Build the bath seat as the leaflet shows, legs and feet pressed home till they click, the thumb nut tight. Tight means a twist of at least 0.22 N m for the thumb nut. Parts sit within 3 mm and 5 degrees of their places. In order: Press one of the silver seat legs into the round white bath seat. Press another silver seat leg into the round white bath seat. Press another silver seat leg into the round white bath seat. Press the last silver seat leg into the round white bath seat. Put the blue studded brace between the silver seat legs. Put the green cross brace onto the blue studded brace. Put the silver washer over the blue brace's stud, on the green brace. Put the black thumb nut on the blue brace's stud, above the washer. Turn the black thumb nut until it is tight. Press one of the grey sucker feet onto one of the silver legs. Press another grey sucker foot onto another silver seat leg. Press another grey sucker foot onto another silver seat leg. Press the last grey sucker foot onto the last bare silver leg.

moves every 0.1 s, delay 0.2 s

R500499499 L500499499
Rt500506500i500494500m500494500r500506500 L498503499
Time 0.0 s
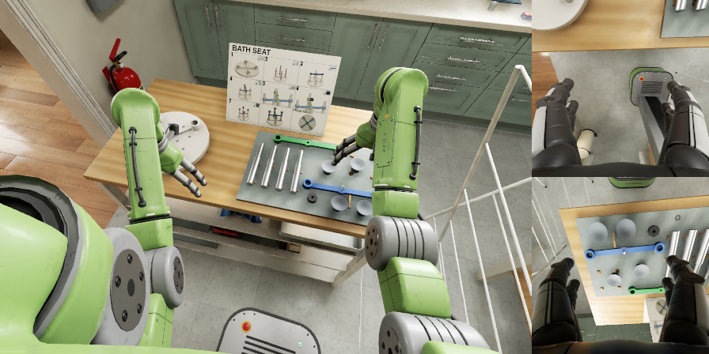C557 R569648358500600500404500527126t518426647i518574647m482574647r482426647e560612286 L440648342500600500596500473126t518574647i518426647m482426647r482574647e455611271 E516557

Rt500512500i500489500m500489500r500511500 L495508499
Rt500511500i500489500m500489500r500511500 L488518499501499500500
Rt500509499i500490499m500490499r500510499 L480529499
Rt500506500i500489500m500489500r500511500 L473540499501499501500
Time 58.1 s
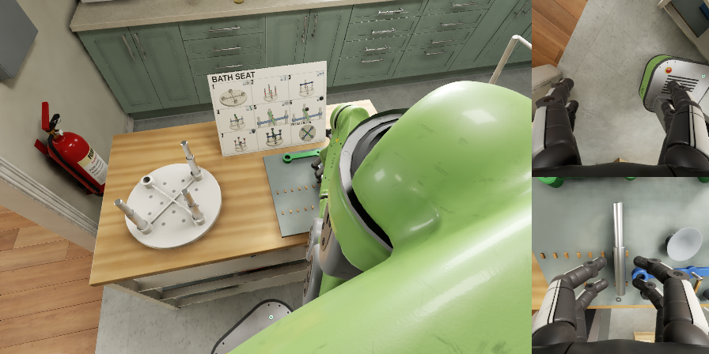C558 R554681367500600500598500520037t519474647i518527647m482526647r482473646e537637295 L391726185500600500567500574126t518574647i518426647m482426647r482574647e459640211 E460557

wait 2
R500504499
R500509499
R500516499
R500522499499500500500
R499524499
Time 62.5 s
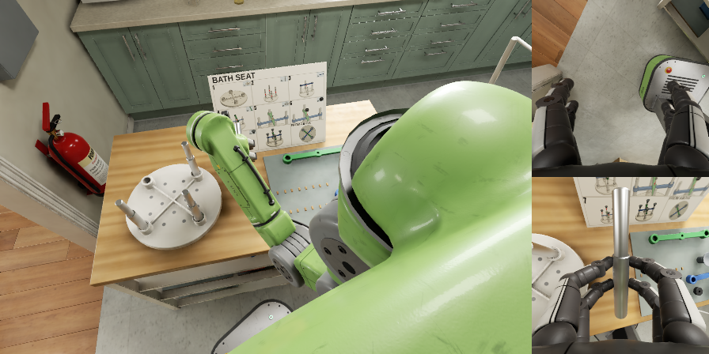C558 R480649364511587549598483507018t519485646i518518647m482517646r482484645e518636287 L391727185500600500567500574126t518574647i518426647m482426647r482574647e460641211 E460557

R444472488520495510500
R444474488520495510500
R445483491521494510500
R447494495521491509500
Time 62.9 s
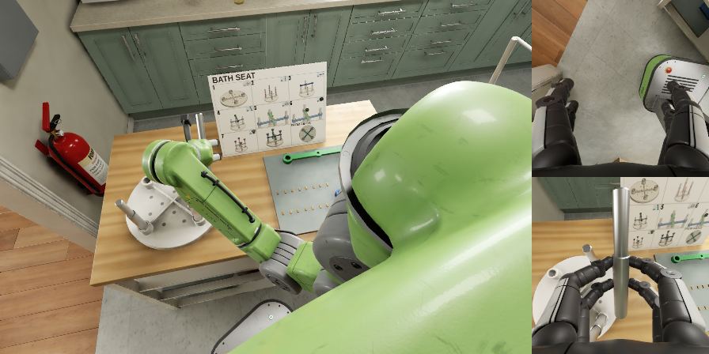C558 R453636359495567574599496510018t519485646i518518647m482517646r482484645e511638284 L391727185500600500567500574126t518574647i518426647m482426647r482574647e460641211 E460557

R449509501520487509500
R450522507520484509500
R451533511521482508500
R453539512521481508500
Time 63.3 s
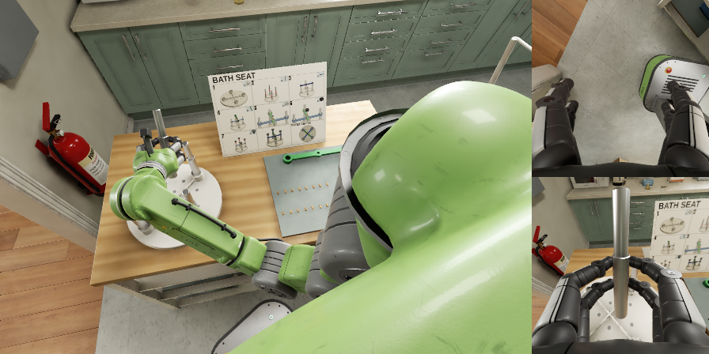C557 R432634358480545587598503521018t519485646i518518647m482517646r482484645e510640281 L391727185500600500567500574126t518574647i518426647m482426647r482574647e460641211 E460557

R455542512520481508500
R459542511518482507500
R468541509514485504500
R478537507509489502500
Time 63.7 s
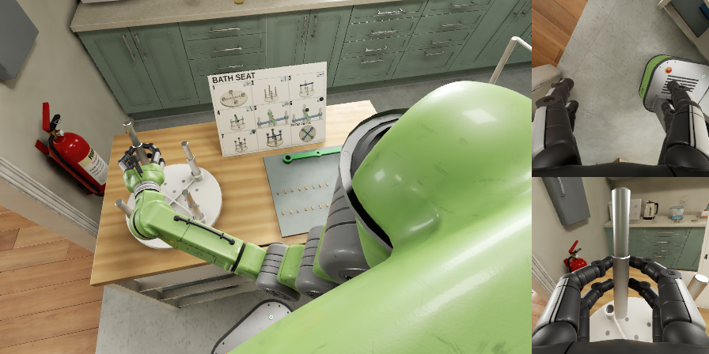C558 R410647363456515588590504544018t519485646i518518647m482517646r482484645e511643281 L391727185500600500567500574126t518574647i518426647m482426647r482574647e460641211 E460557

R489527504505493501500
R498517502
R503509501
hold
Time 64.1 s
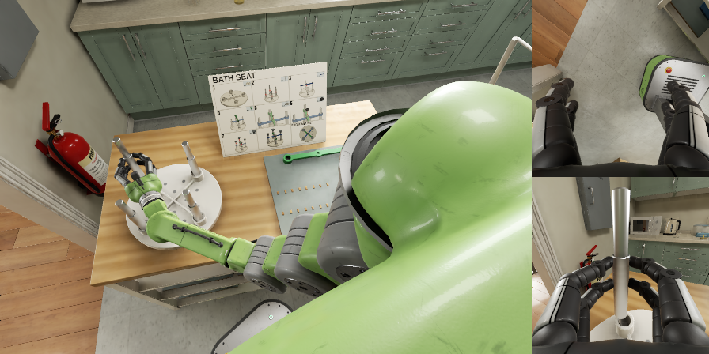C558 R399661364441500581581500559018t519485646i518518647m482517646r482484645e505642285 L391727185500600500567500574126t518574647i518426647m482426647r482574647e460641211 E460557

hold
hold
hold
hold
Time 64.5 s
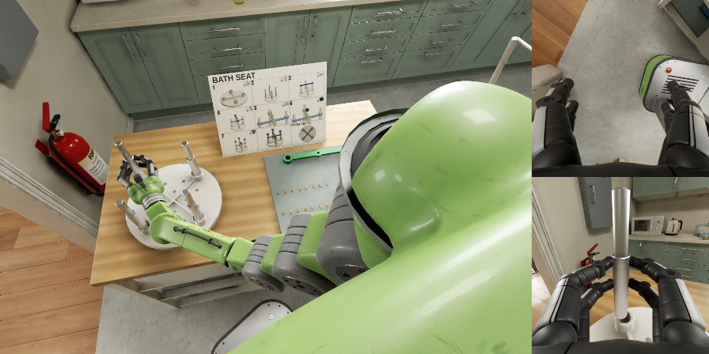C558 R399663365441500581581500559018t519485646i518518647m482517646r482484645e504642285 L391727185500600500567500574126t518574647i518426647m482426647r482574647e460641211 E460557

R502499501
R503499502
hold
hold
hold
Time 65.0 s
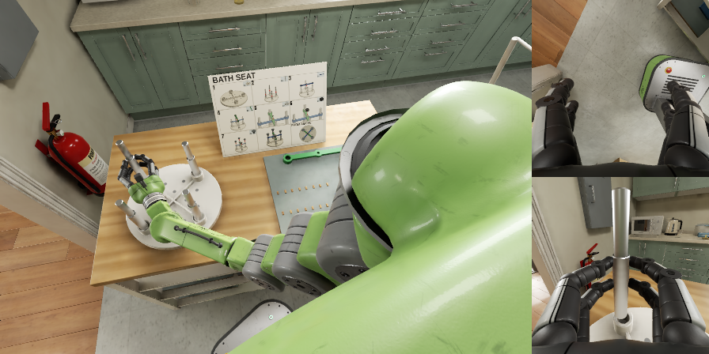C558 R399663365441500581581500559018t519485646i518518647m482517646r482484645e505642285 L391727185500600500567500574126t518574647i518426647m482426647r482574647e460641211 E460557

Rt499529484m501458475
R502501500501500500500
R502502500
R502503500501500499500
R502503500
R502504500501500500500
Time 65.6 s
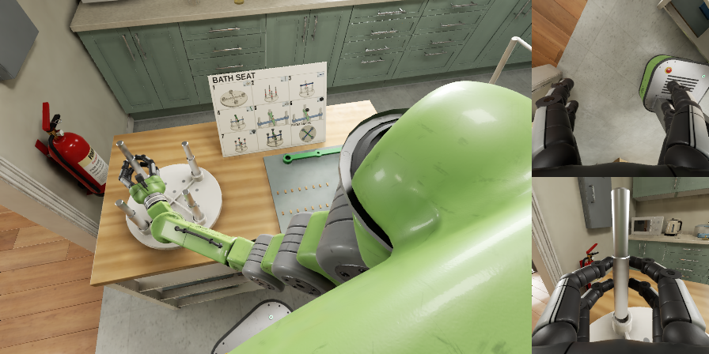C558 R400664366441500581581499559018t518484646i518518646m482517646r482484645e504642286 L391727185500600500567500574126t518574647i518426647m482426647r482574647e460641211 E460557

R502505500
R501505500
R501504500
R501504500
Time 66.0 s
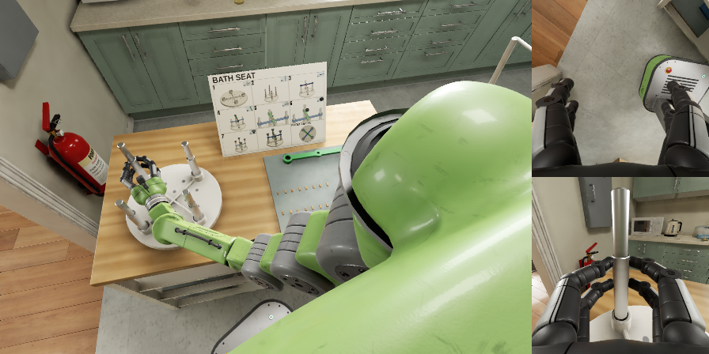C558 R400666366441499581581498559018t518484646i518518646m482517646r482484645e504641286 L391727185500600500567500574126t518574647i518426647m482426647r482574647e460641211 E460557

R502506500
R501506500
R501504500
R501504500
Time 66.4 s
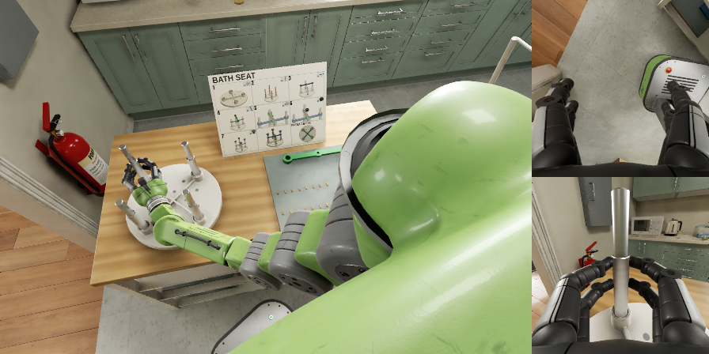C558 R400668366441499581581498559018t518484646i518518646m482517646r482484645e503641286 L391727185500600500567500574126t518574647i518426647m482426647r482574647e460641211 E460557

R501504500
R502504500
R501504500
R501505500e498502501
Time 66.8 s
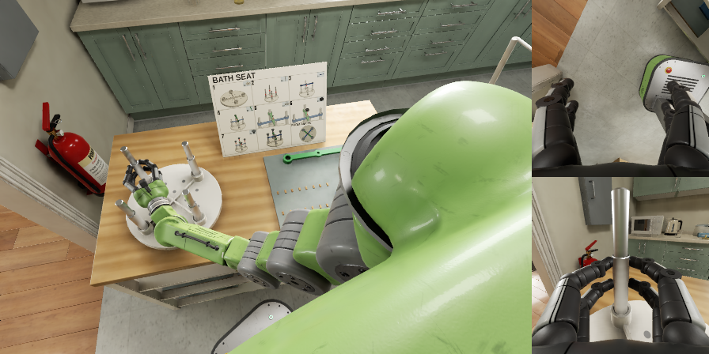C558 R400671366441499581581498559018t518484646i518518646m482517646r482484645e502640287 L391727185500600500567500574126t518574647i518426647m482426647r482574647e460641211 E460557

R501505500
R501505500
R501503500
R502504500
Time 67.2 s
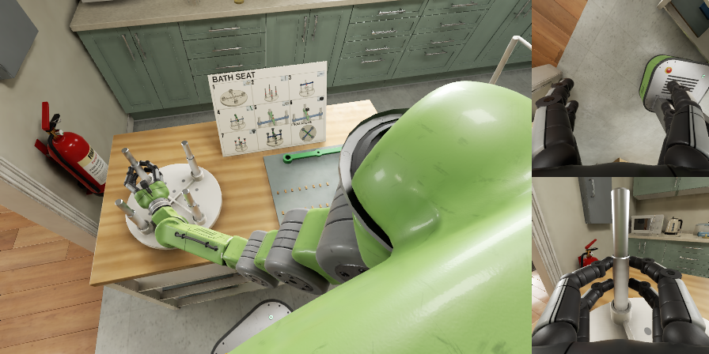C558 R400672366441499581581498559018t518484646i518518646m482517646r482484645e501640287 L391727185500600500567500574126t518574647i518426647m482426647r482574647e460641211 E460557

R502506500
R501507500
R501509500
R501510500
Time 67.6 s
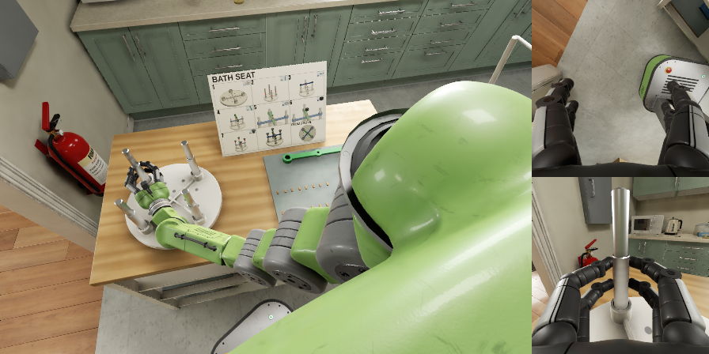C557 R399673366441498581581498559018t519484646i518518647m482517646r482484645e499639288 L391727186500600500567500574126t518574647i518426647m482426647r482574647e460641212 E460557

R500500501500500500500
R501500501
hold
hold
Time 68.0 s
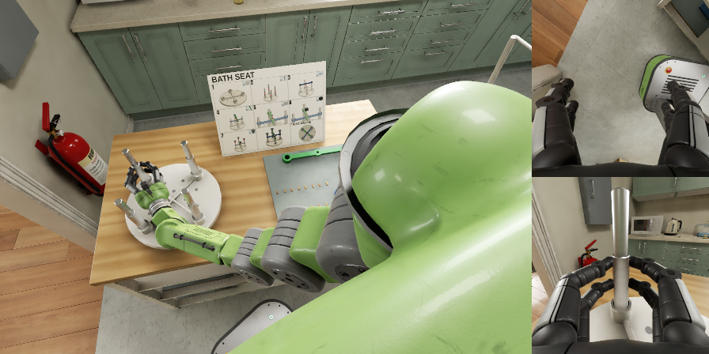C557 R399673366441498581581498559018t519484646i518518647m482517646r482484645e498639289 L391727186500600500567500574126t518574647i518426647m482426647r482574647e459641212 E460557

hold
hold
R501499500499500499500
R501497500
